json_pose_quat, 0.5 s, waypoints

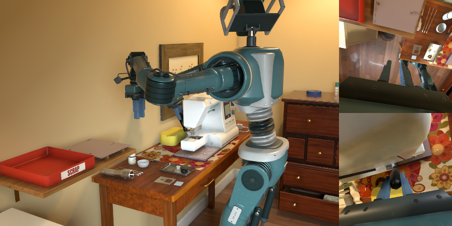R 512 -295 948, -29 -15 -94, 7 98 -18, 25. L 357 329 1098, 0 0 -100, -1 -100 0, 23. Base. Camera -393 1389 1382, 49 -85 -21, -87 -50 -2
{"right": {"position": [0.512, -0.295, 0.948], "rotation": [0.145, -0.045, -0.985, 0.084], "gripper": 0.025}, "left": {"position": [0.357, 0.329, 1.098], "rotation": [0.000, -1.000, 0.003, -0.001], "gripper": 0.023}, "base": [0.000, 0.000, 0.000]}

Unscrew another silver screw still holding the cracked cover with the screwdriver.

{"right": {"position": [0.511, -0.296, 0.946], "rotation": [0.166, 0.476, -0.864, -0.003], "gripper": 0.000}, "left": {"position": [0.357, 0.328, 1.098]}}
